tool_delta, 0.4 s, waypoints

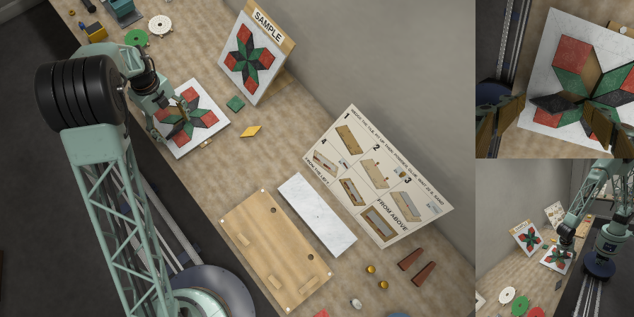R -251 1218 548, 20 96 -18, 66 0 75, 113. Base. Camera 1272, -1 94 33, 100 1 0

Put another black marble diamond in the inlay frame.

R500500500500500502478 B501500500
